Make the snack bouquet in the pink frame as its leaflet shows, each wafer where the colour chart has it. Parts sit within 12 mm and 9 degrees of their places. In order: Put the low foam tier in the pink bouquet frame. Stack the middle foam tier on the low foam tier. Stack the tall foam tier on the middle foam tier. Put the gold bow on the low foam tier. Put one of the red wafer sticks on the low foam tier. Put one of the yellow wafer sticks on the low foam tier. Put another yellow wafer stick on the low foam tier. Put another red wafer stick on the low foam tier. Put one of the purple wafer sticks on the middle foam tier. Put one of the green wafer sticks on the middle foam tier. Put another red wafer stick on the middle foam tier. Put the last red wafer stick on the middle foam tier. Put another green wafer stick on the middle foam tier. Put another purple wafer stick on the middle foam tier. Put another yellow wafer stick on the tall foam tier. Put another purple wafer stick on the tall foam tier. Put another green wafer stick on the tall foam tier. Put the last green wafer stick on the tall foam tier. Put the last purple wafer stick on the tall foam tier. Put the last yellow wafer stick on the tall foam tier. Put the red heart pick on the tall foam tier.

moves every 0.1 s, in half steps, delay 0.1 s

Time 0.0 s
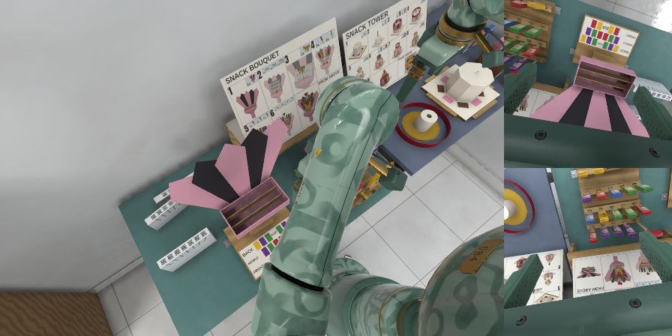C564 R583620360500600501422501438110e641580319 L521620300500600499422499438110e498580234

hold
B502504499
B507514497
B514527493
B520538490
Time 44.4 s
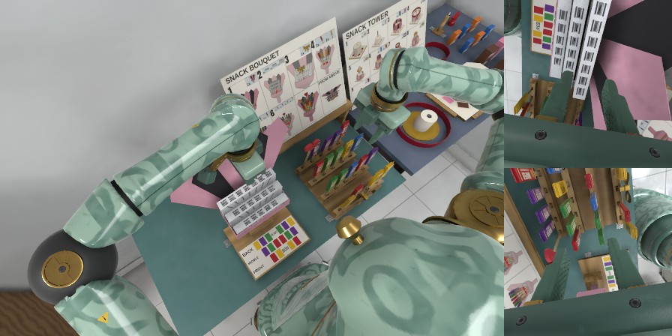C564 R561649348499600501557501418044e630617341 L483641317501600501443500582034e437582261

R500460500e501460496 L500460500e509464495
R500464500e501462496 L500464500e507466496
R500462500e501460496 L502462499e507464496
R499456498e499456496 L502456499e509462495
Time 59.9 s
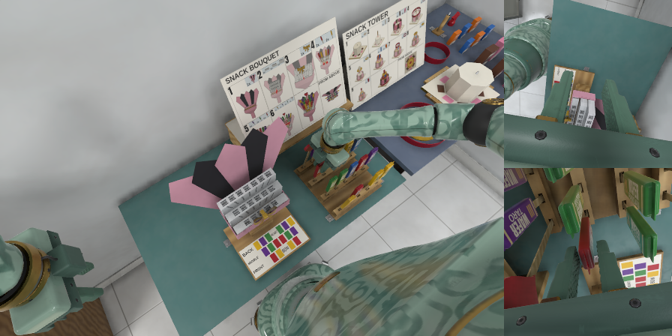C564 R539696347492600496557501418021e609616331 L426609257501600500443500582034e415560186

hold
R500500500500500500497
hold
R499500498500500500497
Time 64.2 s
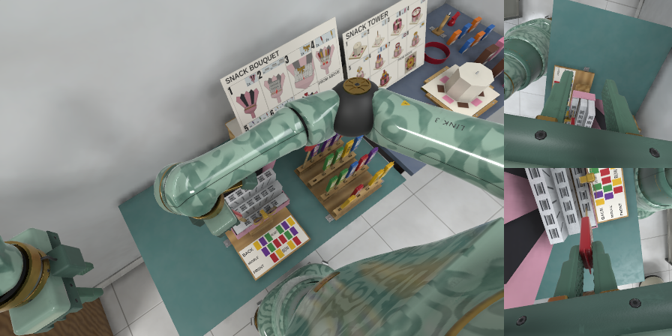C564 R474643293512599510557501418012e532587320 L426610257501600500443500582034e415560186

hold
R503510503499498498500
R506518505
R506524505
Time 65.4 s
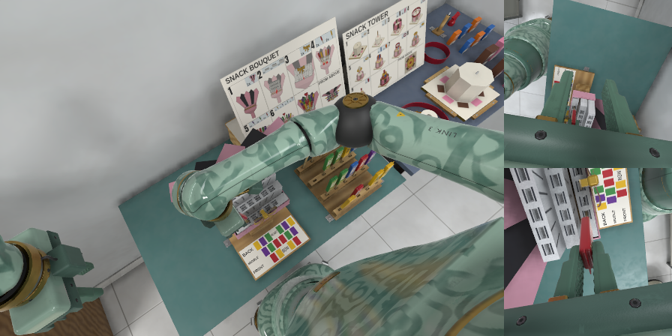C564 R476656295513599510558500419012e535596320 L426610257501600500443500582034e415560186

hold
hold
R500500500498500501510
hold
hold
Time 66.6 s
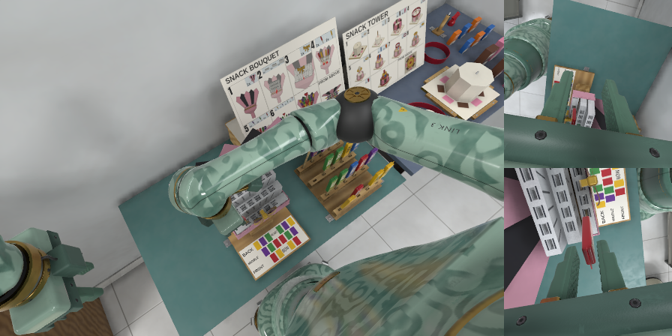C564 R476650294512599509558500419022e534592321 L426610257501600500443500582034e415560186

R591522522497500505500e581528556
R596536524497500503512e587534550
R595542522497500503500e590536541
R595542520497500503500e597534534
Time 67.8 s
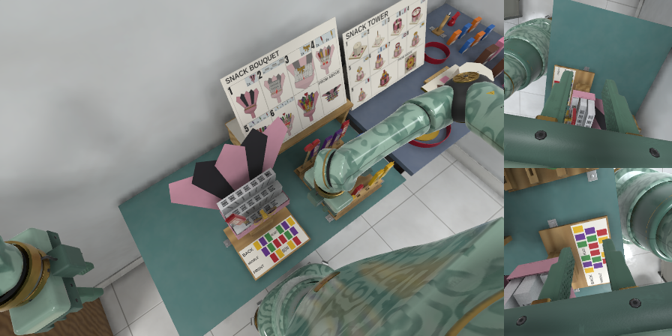C564 R534671309503600503558501418034e597607339 L426610257501600501443500582034e415560186

R589542524499500503500
R582544527499500503500
R565542528
R546536525
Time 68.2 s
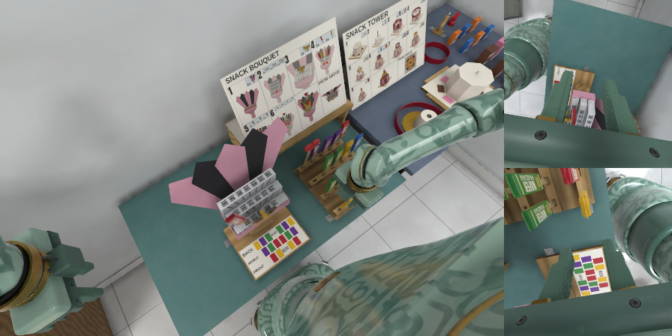C564 R553681315500600502558501418034e619604334 L426609257501600500443500582034e415560186

R524522516
hold
hold
hold
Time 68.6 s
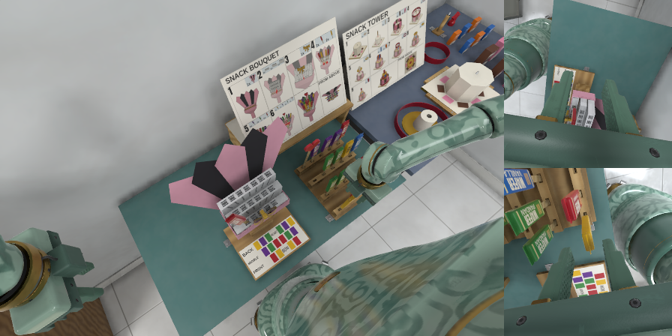C564 R559686318500600501558501418034e625603332 L426609257501600500443500582034e415560186

hold
R500514500500500500497
R498528501500500500496
R498536501
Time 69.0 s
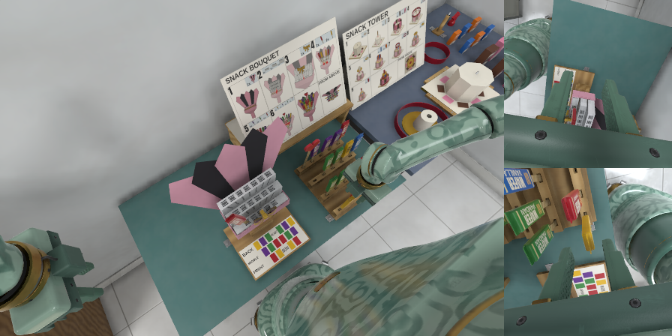C564 R559687318500600502558501418031e624603332 L426609257501600500443500582034e415560186

R496538501498500501497
R495532504
R495522506500500500497
R497510503
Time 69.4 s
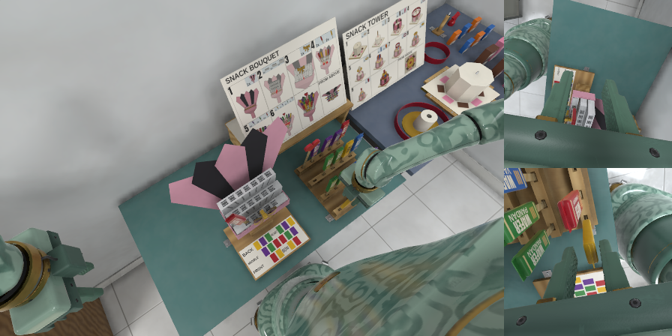C564 R558695319500600501558501418027e622607331 L426609257501600500443500582034e415560186

R501502502501500502497
hold
R500498500500500500497
hold
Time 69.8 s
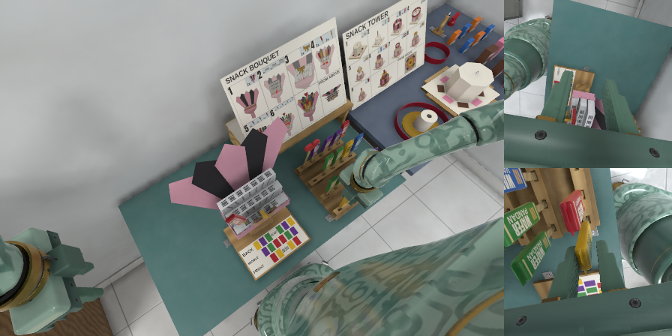C564 R558697320499600501558501418021e622608331 L426610257501600500443500582034e415560186

R500500500500500500497
hold
R502500499500500500497
hold
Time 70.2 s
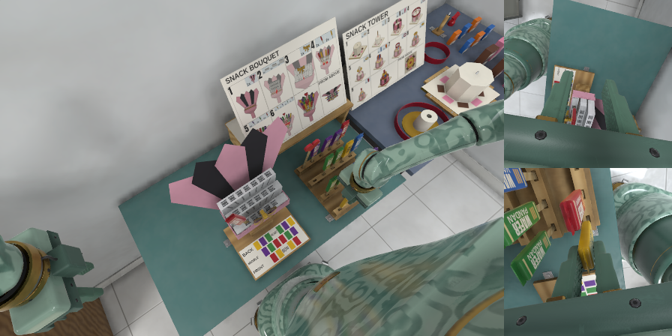C564 R558697320499600501558501418015e622608331 L426610257501600500443500582034e415560186

R500498500500500500497
hold
hold
hold
R499476498
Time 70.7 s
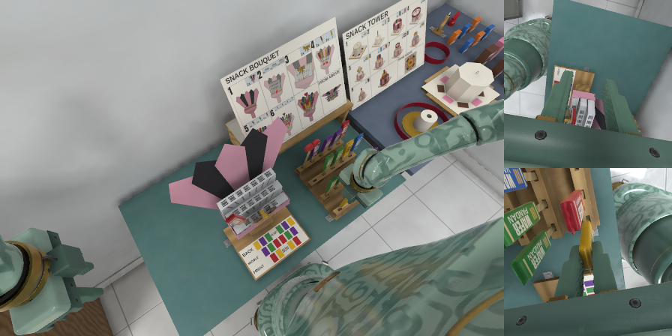C564 R558696320499600501558501418011e622608331 L426610257501600500443500582034e415560186

R498448501
R494426506
R485414513
R471410520
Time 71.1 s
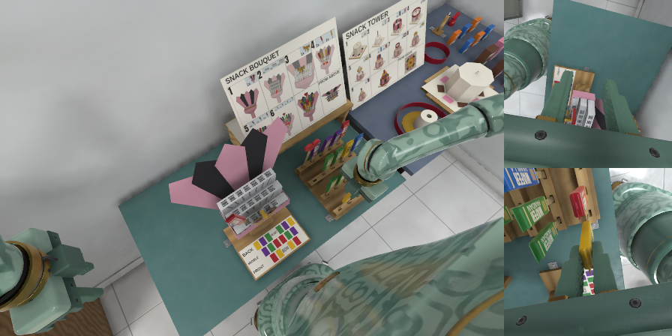C564 R557684320499600501558501418011e624603332 L426609257501600500443500582034e415560186

R460410521
R458408507
R459408490
R455410483
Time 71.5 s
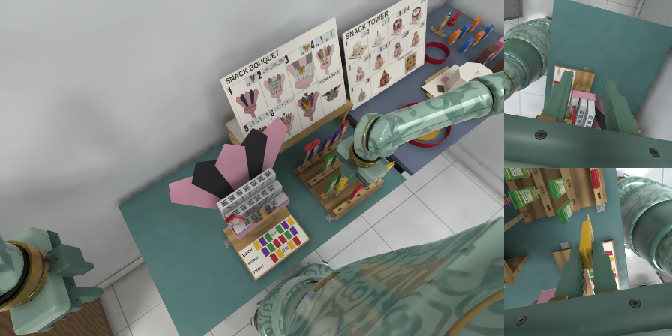C564 R550667323499600501558501418011e620597337 L426610257501600500443500582034e415560186

R448414483499502498500
R435424487
R422436493499500498500
R413446498501498497500
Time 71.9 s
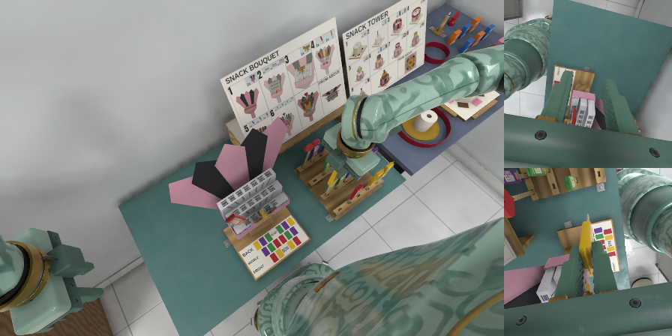C564 R536646320500600501557501418011e607591344 L426609257501600500443500582034e415560186

R410454499501500497500
R408460494501500497500
R407466485501500497500
R407478473503500497500
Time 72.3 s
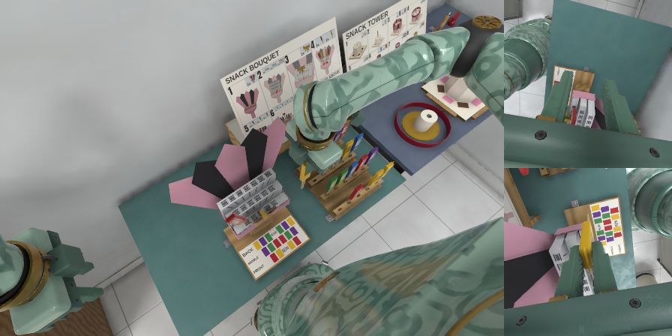C564 R517637319503600502557500418011e584584347 L426609257501600500443500582034e415560186

R410486459503500497500
R415494449503500497500
R418502446503500497500e399494460
R424514446503500497500e408510454
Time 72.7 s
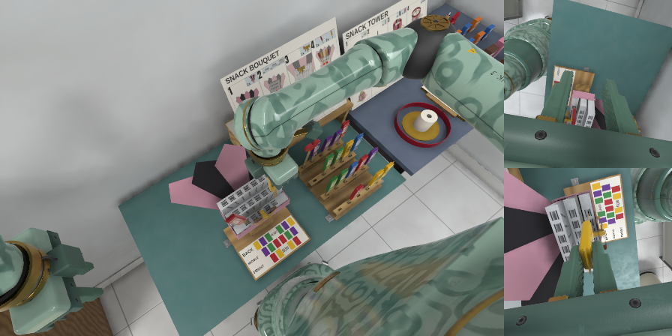C564 R497634310506600505557500418011e561579342 L426610257501600500443500582034e415560186

R432528450503500497500e419520450
R448538462503500497500e440524456
R467538475504500499500e462528466
R486524490e484518484
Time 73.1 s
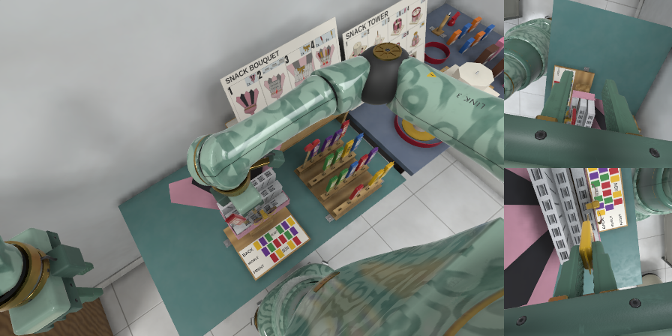C564 R483640300510599507557500418011e543582332 L426610257501600500443500582034e415560186

hold
hold
R500500500
R499502498
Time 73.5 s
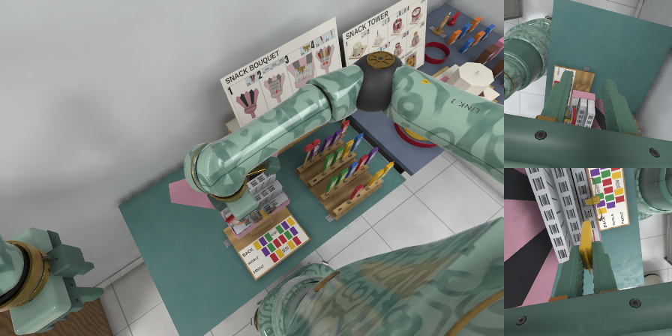C564 R483642299510599508557501418011e541584330 L426610257501600500443500582034e415560186

R502508499500498500500
R504518501500496500500
R504524501
R503526501
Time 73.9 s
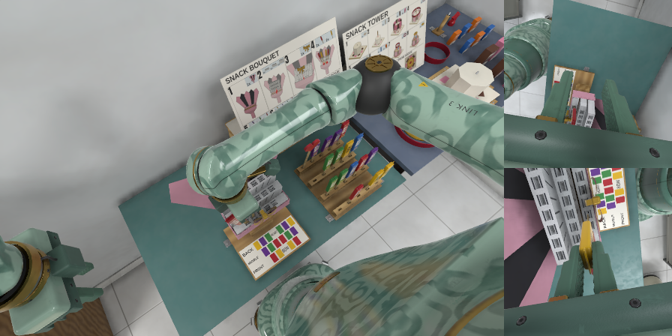C564 R483645299509599508558501419011e541586330 L426610257501600500443500582034e415560186

R503530503
R505534503
R505532503
R503528501
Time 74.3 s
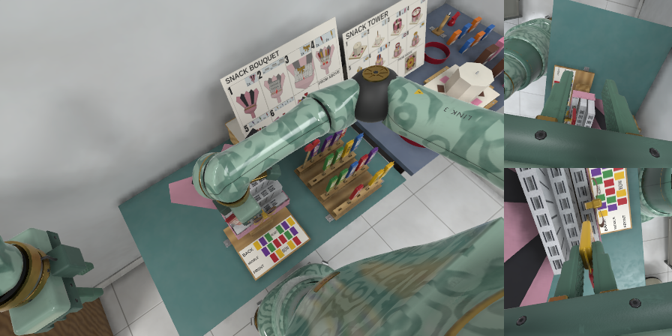C564 R483652300510599508559501419011e542590329 L426610257501600500443500582034e415560186

R502516499
hold
hold
hold
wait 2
